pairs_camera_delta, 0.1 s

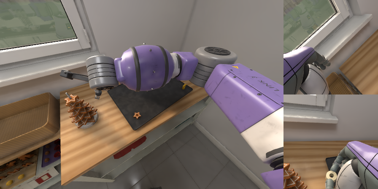R -191 -5 428, -40 64 66, -3 -73 69, 8, tips 18 30 107, 18 62 108, 6 44 66, -10 42 59. L -491 -63 282, 0 68 73, 29 70 -65, 96, tips 15 12 123, 21 -106 124, 4 -106 125, -13 -107 122. Base. Camera 508, 0 -68 -73

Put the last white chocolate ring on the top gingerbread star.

R: position x=-47 y=-7 z=-19 rotation rx=+0.0 ry=-6.2 rz=-5.9 grip=-8 thumb thumb_x=+0 thumb_y=+4 thumb_z=-2 index index_x=+1 index_y=-6 index_z=-3 middle middle_x=+0 middle_y=+0 middle_z=-2 ring ring_x=+0 ring_y=+1 ring_z=-2 | L: position x=+0 y=+0 z=+0 rotation rx=+0.1 ry=+0.0 rz=+0.0 | base forward=+0 left=+0 turn_left=+0.0
